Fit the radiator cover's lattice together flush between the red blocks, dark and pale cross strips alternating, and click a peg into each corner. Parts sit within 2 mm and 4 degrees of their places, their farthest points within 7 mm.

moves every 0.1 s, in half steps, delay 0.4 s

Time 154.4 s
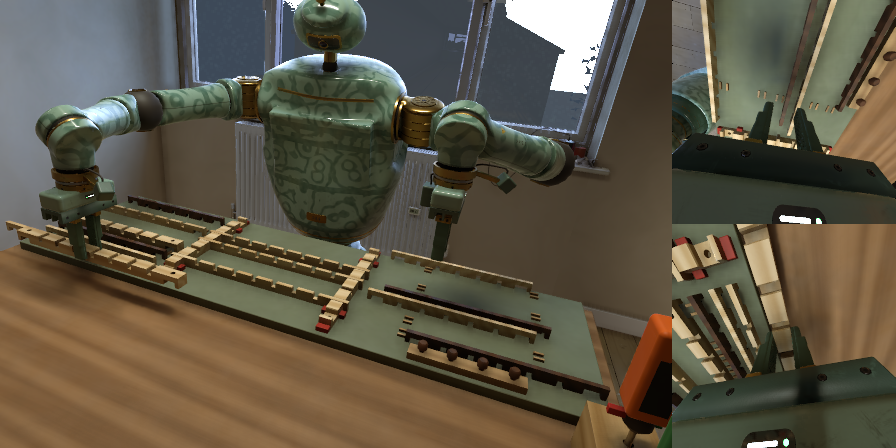C524 R394602427499600500464500407021e393547499 L550585421500600500463500407031e608550460

R616498487
R614498486
R614498486
R610502487
R598510490
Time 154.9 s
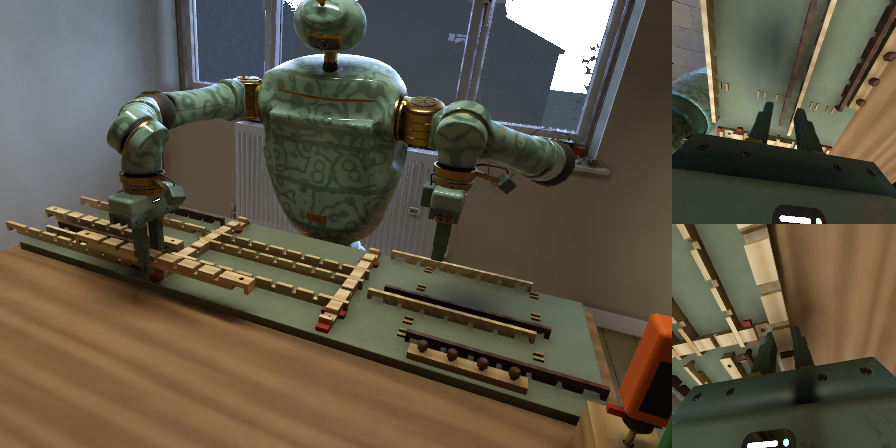C524 R424601423499600500464500407021e403547492 L550585421500600500463500407031e608550460

R570518493
R540522496
R516514500
hold
hold
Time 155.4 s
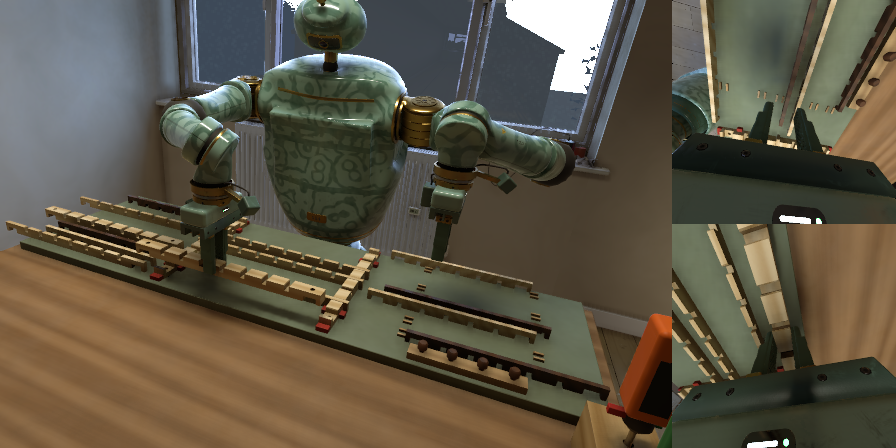C524 R453602419499600500464500407021e423548484 L550585421500600500463500407031e608550460

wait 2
R500500500
R500502500
R500504500
R500506500
R500510502
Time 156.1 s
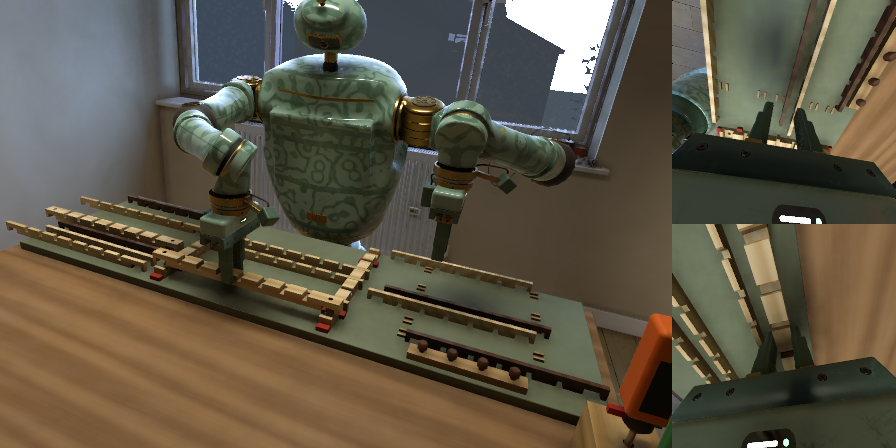C524 R458605418499600500464500407021e427550483 L550585421500600500463500407031e608550460

R500510502
R498510500
R498510500
R500512502
R500512502
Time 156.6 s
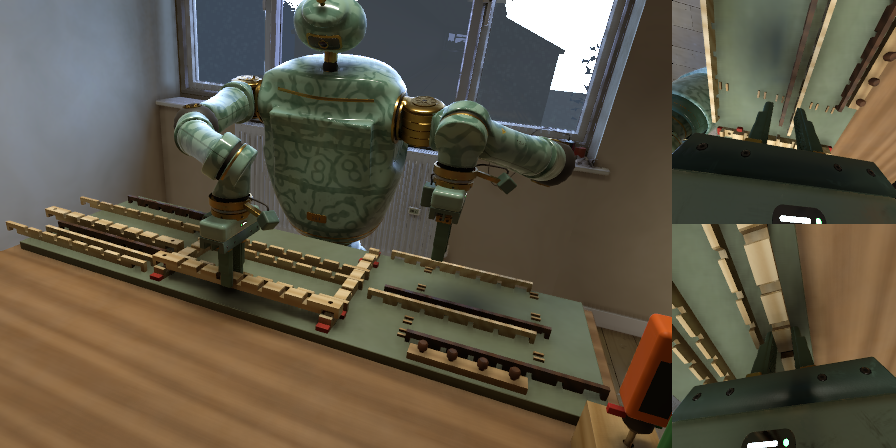C524 R458607418499600500464500407021e427551483 L550585421500600500463500407031e608550460

R500512502
R500512502
R500512500
R500516500
hold
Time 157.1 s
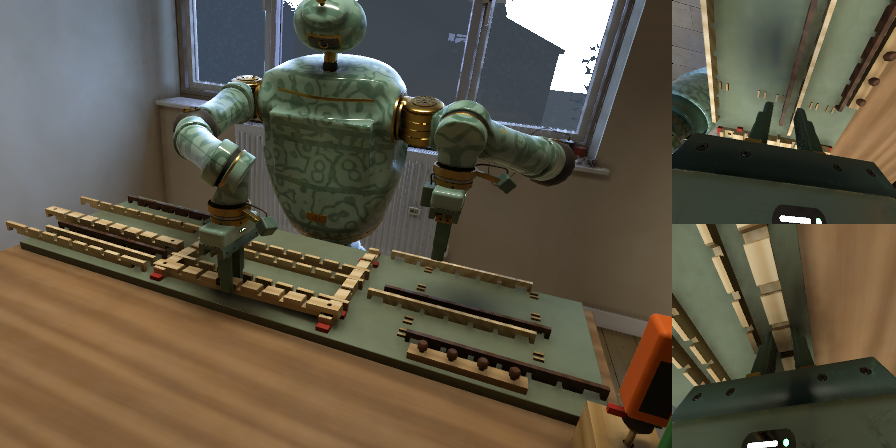C524 R458609418500600499464499407021e427552484 L550585421500600500463500407031e608550460

R500510502
hold
hold
R500506502500502498512
R500504500
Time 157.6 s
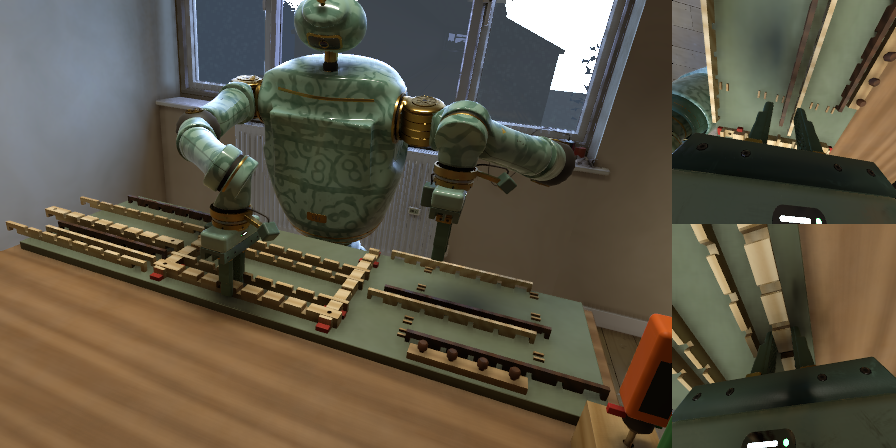C524 R458611418499600500464499407021e428553483 L550585421500600500463500407031e608550460

R500500500
R500490500
R500476502
R495464505
R474454519e456484507
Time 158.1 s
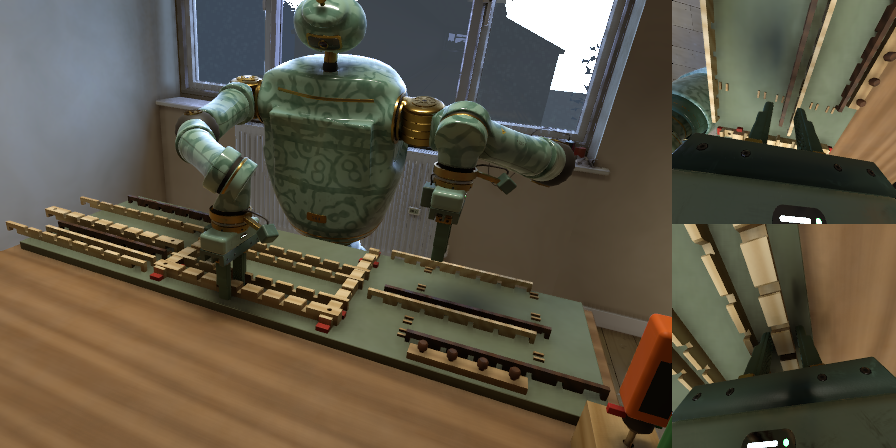C524 R458612418499600500464499407033e428554484 L550585421500600500463500407031e608550460

R447454536500500500503e422488519
R422466552e395494534 Le498508500
R409482564
R404496569500498500500
R402498570
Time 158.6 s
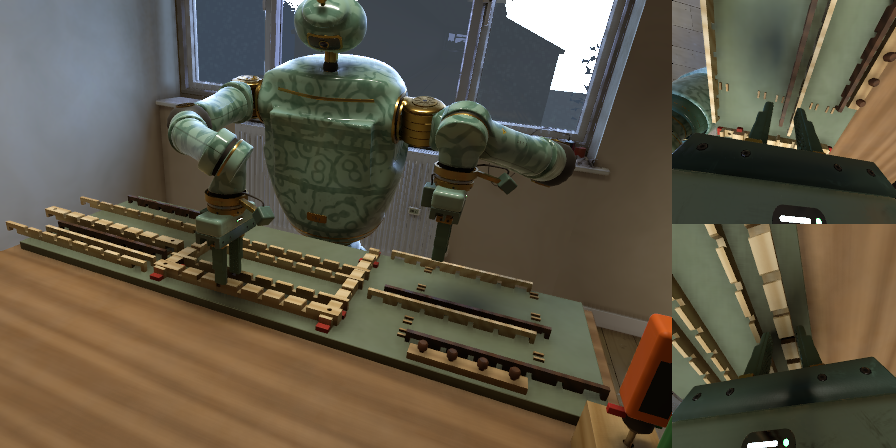C524 R455604420499600499464499407033e424550484 L551585421500600500463500407031e608550460

R402498570
R402498568
R402500568e424504577
R402498568e432504581
R402498570
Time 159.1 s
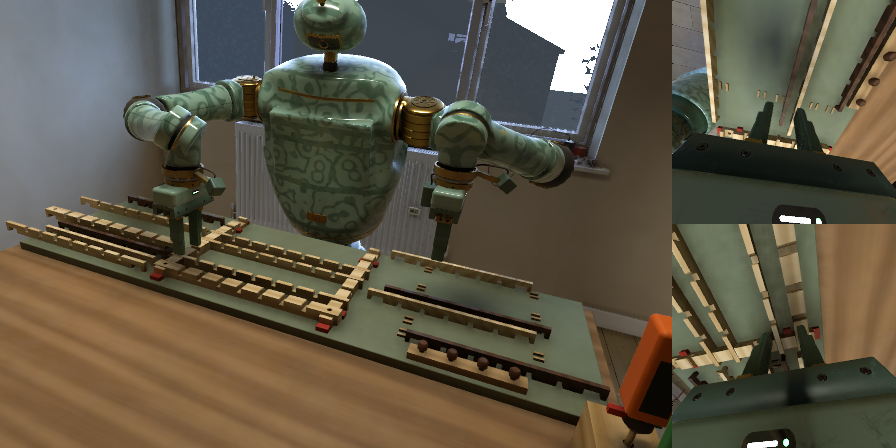C524 R431600437500600498464498407036e396550497 L550585421500600500463500407031e608551460

R402498570
R402500568
R403500567
R409504564
R418510558502500501500
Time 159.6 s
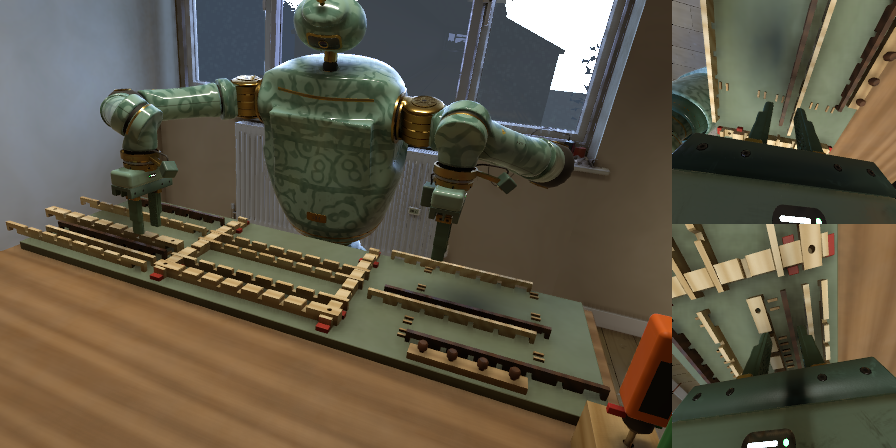C524 R406600454500600498464498407036e376550518 L550585421500600500463500407031e608551460

R444520541
R468524522
R488518509
hold
hold
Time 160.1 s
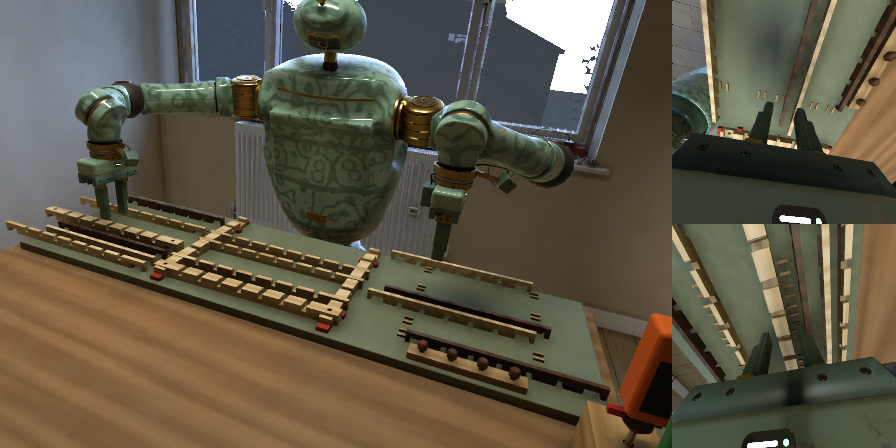C524 R382601471499600499464499407036e366548540 L550585421500600500463500407031e608551460

hold
hold
R500512500
R500526500
R500530502
R500524502
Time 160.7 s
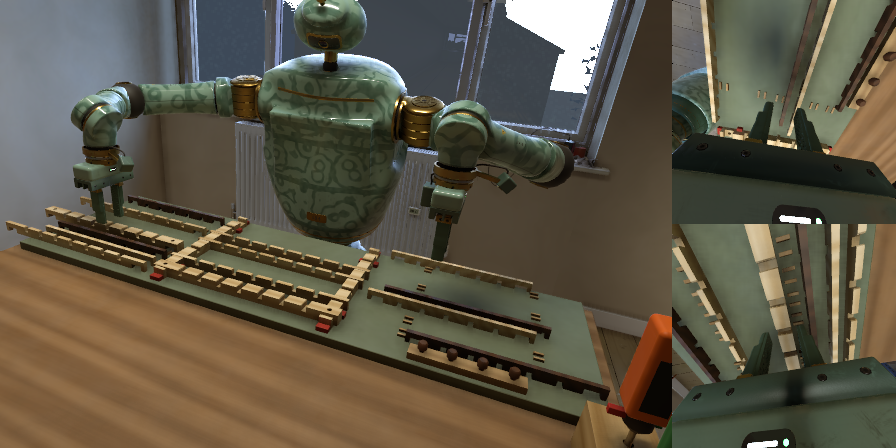C524 R380604473499600500464500407036e365549543 L550585421500600500463500407031e608551460

R500512502
R500504500
R500500500
R500500502500500500464
R500500502
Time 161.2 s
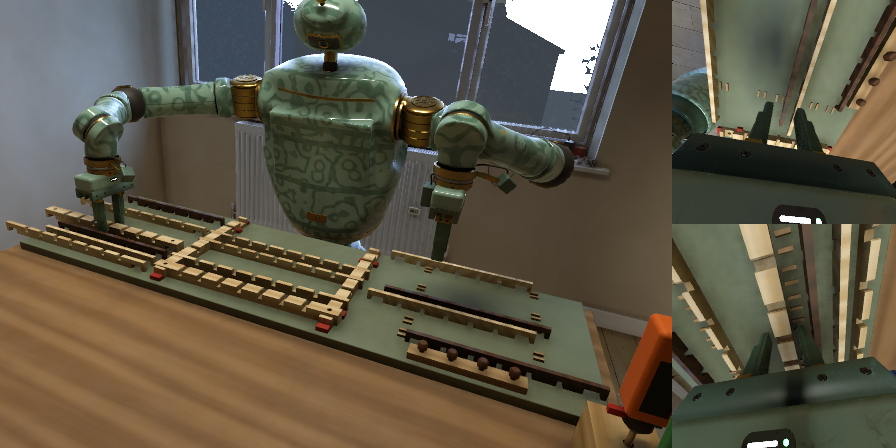C524 R380610473499600500465500406036e365552543 L550585421500600500463500407031e608551460

hold
hold
R500496500
R500484500
R504468501
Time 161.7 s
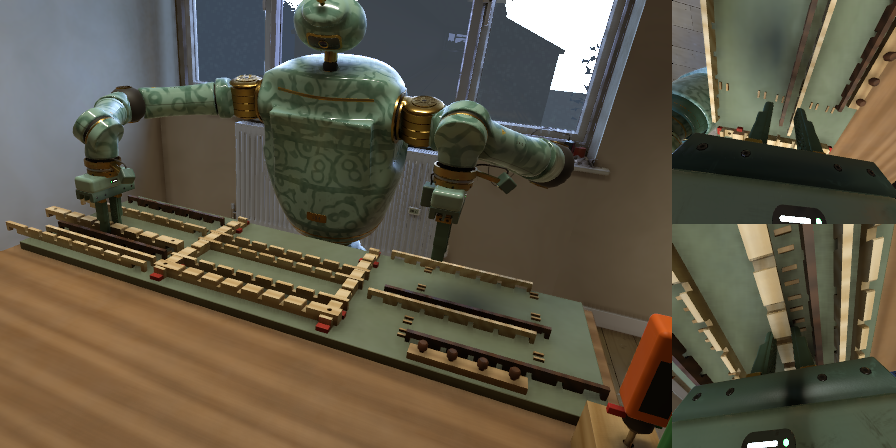C524 R380611473499600500465500407021e365552543 L550585421500600500463500407031e608551460

R517456502
R533454502
R565466502
R592480504
R606490504
R608496504
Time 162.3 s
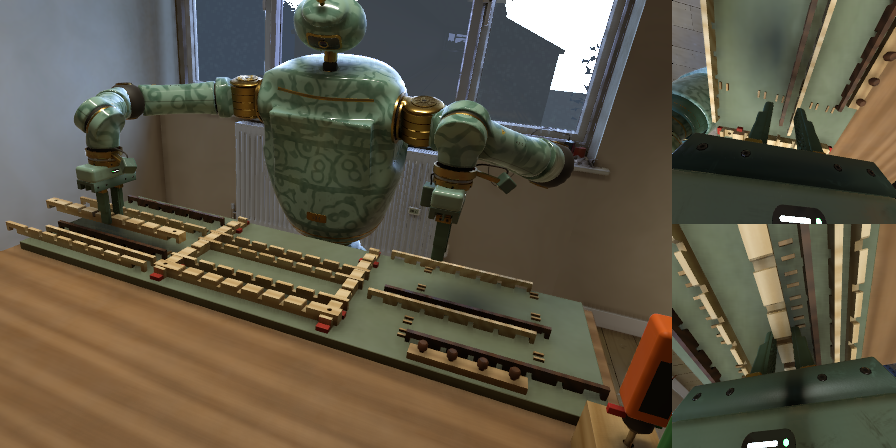C524 R382604473499600500464499407021e365550543 L550585421500600500463500407031e608551460

R608498504
R608498504
R608498504
R608500504e537522433
R608500504
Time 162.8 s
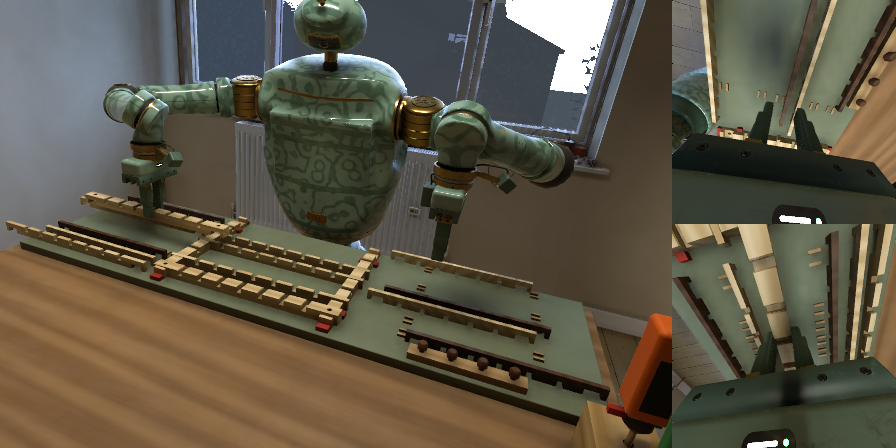C524 R407600473499600500464499407021e368550535 L550585421500600500463500407031e608551460

R608498504
R608498504
R606498504500500498500
R606498504
R606498504
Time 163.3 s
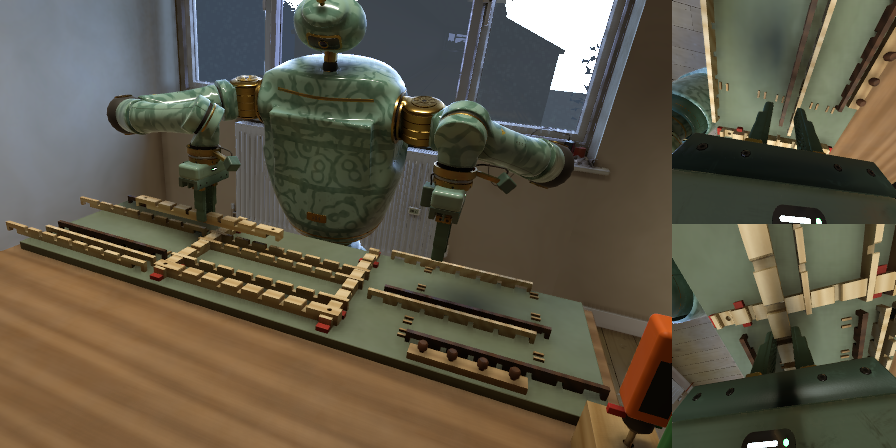C524 R435600473499600500464499407021e377554517 L550585421500600500463500407031e608551460

R608498504e586516439
R606500504
R600506506
R590510504
R563516503e552500479
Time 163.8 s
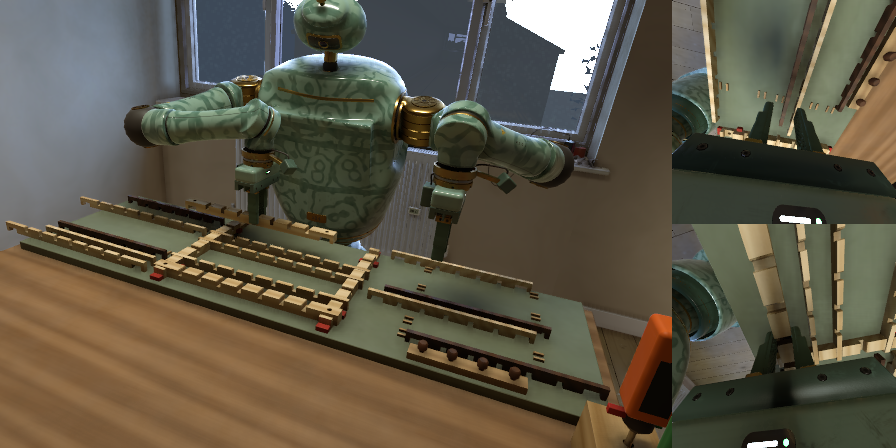C524 R464600474500600500464500407021e395556498 L550585421500600500463500407031e608551460

R533522500e525502492
R510514500
hold
hold
hold
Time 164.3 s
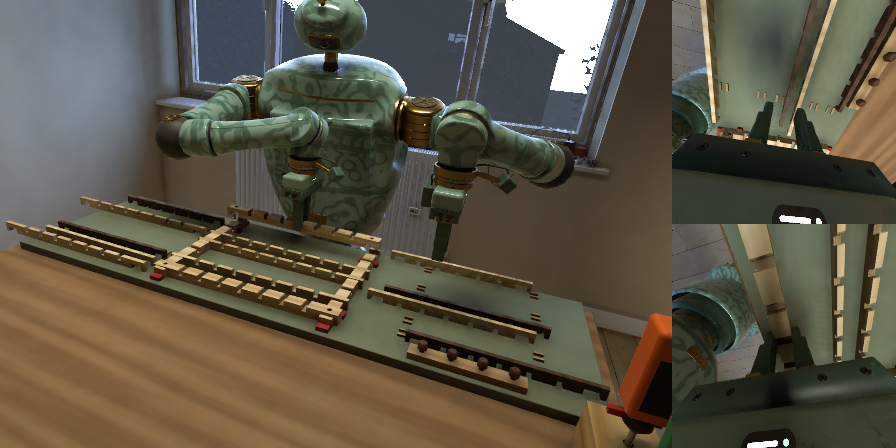C524 R486603475500600499464499407021e416558488 L551585421500600500463500407031e608551460

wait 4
R498500500
R500502500
R500504502
R500508502498500500500
R500510502
R500510502
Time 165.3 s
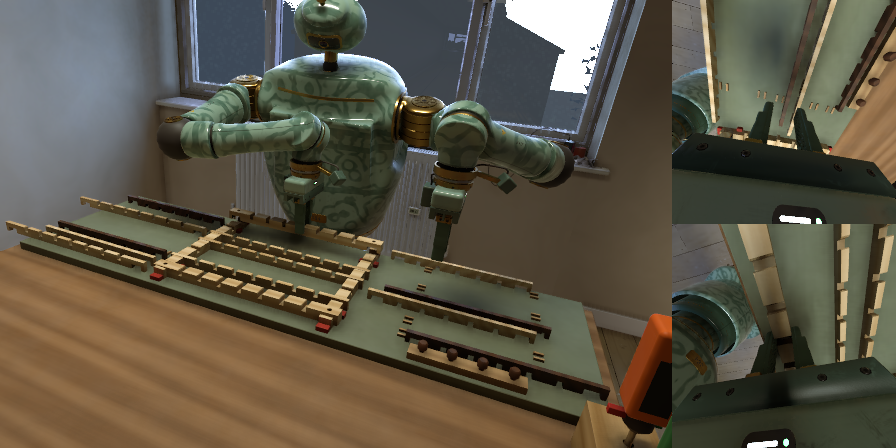C524 R487604474500600499464500407021e416559487 L550585421500600500463500407031e608551460

R500510500
R500512500
R498514500
R498514500
R498516500
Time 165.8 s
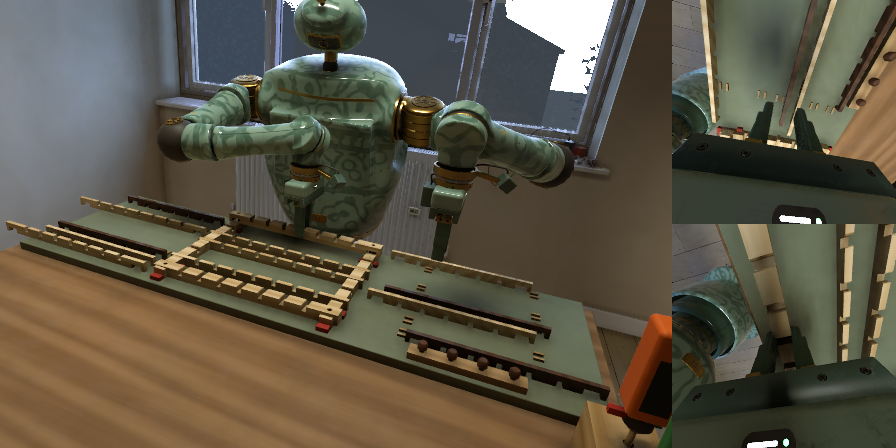C524 R487606475500600499464499407021e417560488 L550585421500600500463500407031e608551460

R500516500
R500516500
R500516500
hold
hold
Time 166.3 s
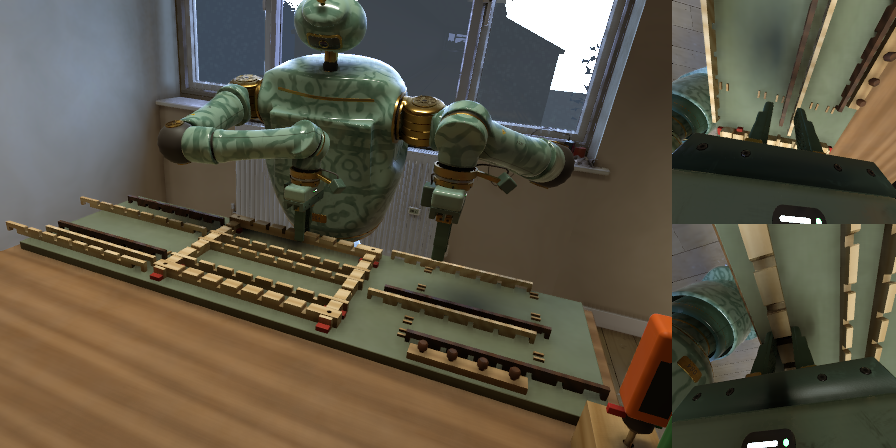C524 R487609474500600498464499407022e416561488 L550585421500600500463500407031e608551460

R498506500502500500511
R498504500
R500498502
R500490502
R500478502
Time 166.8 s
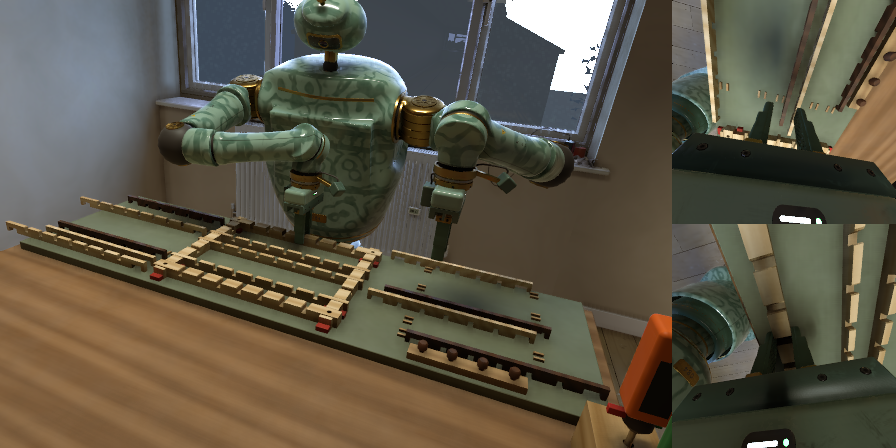C524 R487611474500600498464498407026e416562488 L550585421500600500463500407031e608551460

R496466499
R470456495
R439454488500500500481
R411468481e423478530
R395484477e414488542
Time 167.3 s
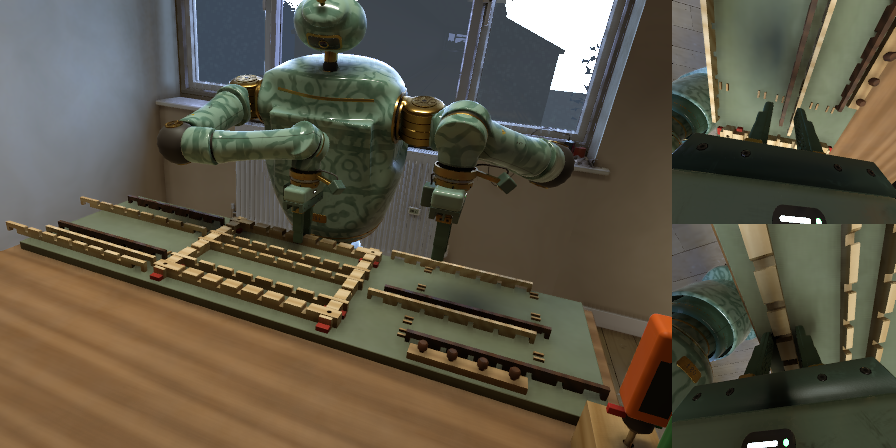C524 R487608474500600499464499407032e416561488 L550585421500600500463500407031e608551460

R386494475
R387496477
R389498476
R389498476
R388498474
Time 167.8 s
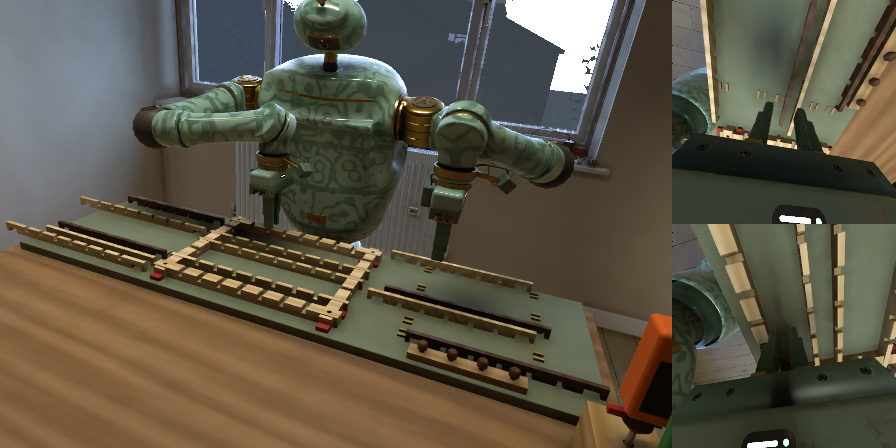C524 R466600470501600499464499407013e401555494 L550585421500600500463500407031e608551460

R387498477500502500500
R389498476
R389498476e466492546
R388498474500500502500e473492540
R389498476e480490534
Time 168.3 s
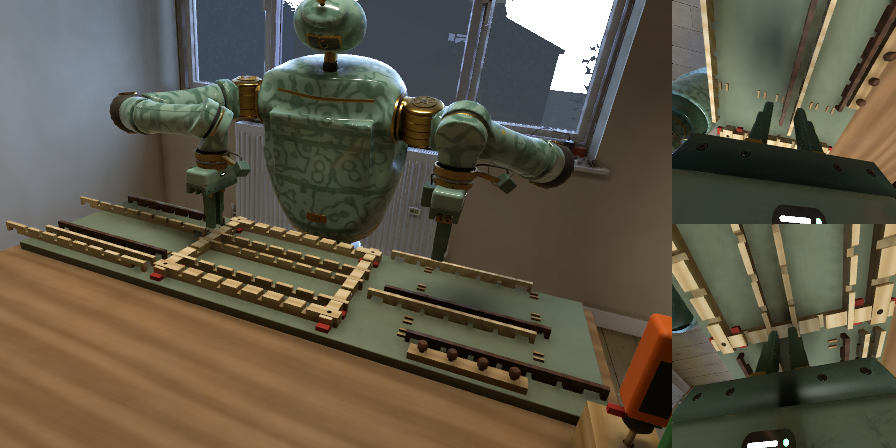C524 R436600463500600499464499407013e383551509 L550585421500600500463500407031e608551460

R389496476
R389498476
R388498474
R388500474
R393504477
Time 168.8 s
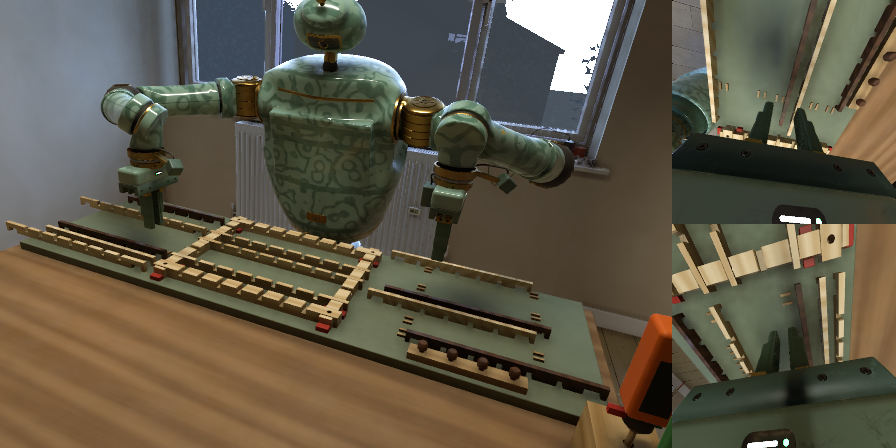C524 R406600457500600500464500407013e374548521 L550585421500600500463500407031e608551460

R406510478
R436520483
R465524490
R489518497
hold
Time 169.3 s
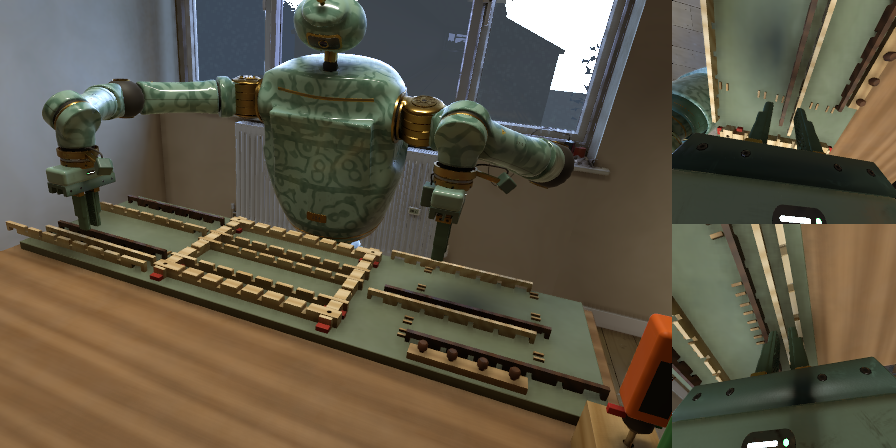C524 R377601452500600500464500407013e372545524 L550585421500600500463500407031e608551460

hold
hold
hold
hold
hold
